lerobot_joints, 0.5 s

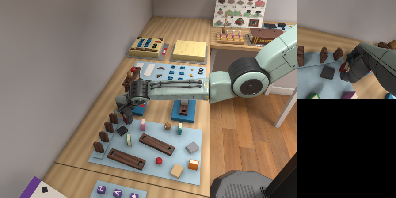R joints 3 34 48 -32 -60 60, 766 -119 41, 1 -1 -100, 62 -79 2, 27, tips 19 24 148, 19 88 150, 8 53 89, -13 49 80. Torso joints 799. Camera 582 487 690, 9 -75 -66, -100 -9 -3
{"j1.pos": 3.0, "j2.pos": 34.3, "j3.pos": 48.4, "j4.pos": -32.4, "j5.pos": -59.9, "j6.pos": 59.6, "grip.pos": 24, "thumb_x.pos": 19.1, "thumb_y.pos": 24.1, "thumb_z.pos": 148.2, "index_x.pos": 19.3, "index_y.pos": 88.1, "index_z.pos": 150.0, "middle_x.pos": 8.2, "middle_y.pos": 52.5, "middle_z.pos": 89.2, "ring_x.pos": -13.4, "ring_y.pos": 48.8, "ring_z.pos": 79.5, "t1.pos": 799.3}

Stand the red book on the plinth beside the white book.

{"j1.pos": 3.0, "j2.pos": 34.4, "j3.pos": 48.0, "j4.pos": -32.5, "j5.pos": -59.7, "j6.pos": 59.8, "grip.pos": 16, "thumb_x.pos": 19.2, "thumb_y.pos": 29.5, "thumb_z.pos": 148.2, "index_x.pos": 20.0, "index_y.pos": 79.2, "index_z.pos": 150.1, "middle_x.pos": 8.2, "middle_y.pos": 52.7, "middle_z.pos": 89.4, "ring_x.pos": -13.4, "ring_y.pos": 48.6, "ring_z.pos": 79.0, "t1.pos": 799.3}
